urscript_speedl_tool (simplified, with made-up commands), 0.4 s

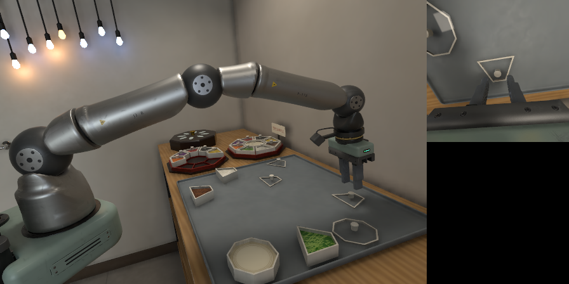R 340 325 613, 9 100 2, -21 0 98, 34. Camera 1208, -3 26 96, 99 12 0

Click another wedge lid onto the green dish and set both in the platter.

speedl(in_tool([0.003, -0.002, 0.027, 0.00, 0.00, 0.00]), a=5)
rq_move(176)
